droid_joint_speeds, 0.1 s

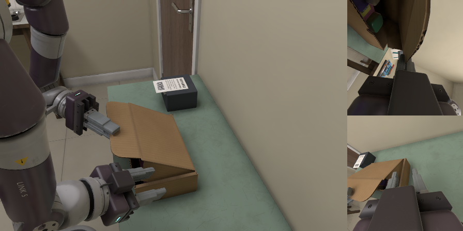R joints 14 35 71 83 -37 -68 10, 453 -161 141, 79 38 -49, 29 -92 -25, 40. L joints -19 49 66 89 -24 -100 91, 384 -17 173, 72 -67 -20, 26 -1 96, 6. Torso joints 851. Base. Camera 425 -486 596, 17 75 -64, 97 -23 -1

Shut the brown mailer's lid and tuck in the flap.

[0.19, 0.34, -0.76, -0.26, -1.33, 0.63, 1.09, 0.58, -0.03, 0.55, 0.06, -0.65, 0.01, -0.47, -0.44, 1.00, 0.001, 0.000, 0.000, 0.00]
